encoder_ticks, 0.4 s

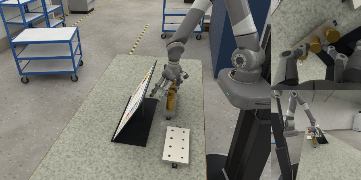R joints 60 22 48 137 -42 37 -30, 406 -97 117, 0 0 -100, 82 58 0, 39, tips 0 -33 176, 30 125 156, 0 29 178, -30 125 157. Torso joints 856. Base. Camera 652 1032 854, -3 -84 -54, -100 5 -2
2732,2301,2595,3607,1571,2466,1701,39,0,-33,176,30,125,156,0,29,178,-30,125,157,856,0,0,2048

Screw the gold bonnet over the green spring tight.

2732,2301,2594,3607,1572,2466,1702,19,0,-19,172,30,118,163,0,9,172,-30,118,163,856,0,0,2048
